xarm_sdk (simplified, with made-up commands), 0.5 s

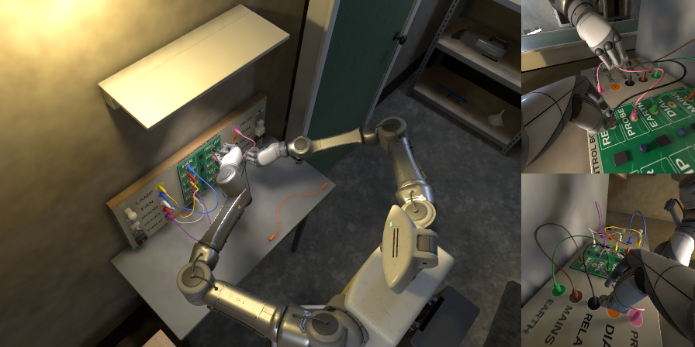R 751 -179 203, 88 1 -47, -1 100 0, 9, tips 16 32 134, 16 68 135, 7 47 80, -11 43 71. L 788 -52 289, 88 0 -47, 0 100 0, 0, tips 17 -41 134, 18 -58 136, 7 -48 68, -11 -46 61. Base. Camera 113 529 1492, 35 -43 -83, -72 -69 6
right.set_servo_cartesian([751.0, -178.9, 203.4, 179.9, 62.0, -179.3])
right.set_gripper_position(76)
right.move_thumb(15.5, 32.2, 134.1)
right.move_index(16.4, 68.4, 135.3)
right.move_middle(7.1, 47.1, 79.7)
right.move_ring(-10.5, 43.2, 71.1)
left.set_servo_cartesian([788.4, -52.1, 288.8, 180.0, 61.8, -179.9])
left.set_gripper_position(0)
left.move_thumb(16.9, -40.5, 134.3)
left.move_index(18.1, -57.5, 136.0)
left.move_middle(7.1, -48.2, 68.1)
left.move_ring(-10.6, -45.5, 60.9)
base.move(0.0, 0.0, 0.0)

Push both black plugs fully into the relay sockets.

right.set_servo_cartesian([729.2, -179.4, 204.5, 172.4, 61.5, -186.0])
right.move_thumb(15.5, 31.8, 134.0)
right.move_index(16.4, 68.2, 135.6)
right.move_middle(7.0, 47.1, 79.8)
right.move_ring(-10.5, 43.5, 70.9)
left.set_servo_cartesian([758.0, -52.0, 294.0, 187.2, 61.7, -173.0])
left.set_gripper_position(83)
left.move_thumb(15.7, -31.4, 133.8)
left.move_index(16.5, -70.1, 134.5)
left.move_middle(7.1, -47.1, 79.3)
left.move_ring(-10.5, -43.8, 70.4)
base.move(0.6, 0.0, 0.0)
